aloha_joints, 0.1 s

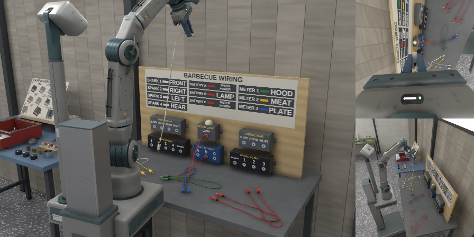R joints -13 -1 -32 54 1 95 73, 440 -136 715, 51 -15 -85, -86 -1 -51, 12. Torso joints 550. Camera -1039 -737 773, 88 40 -27, 41 -91 -2
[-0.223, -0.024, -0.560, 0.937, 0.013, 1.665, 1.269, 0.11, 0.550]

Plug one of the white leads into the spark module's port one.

[-0.223, -0.024, -0.560, 0.937, 0.013, 1.665, 1.269, 0.00, 0.550]
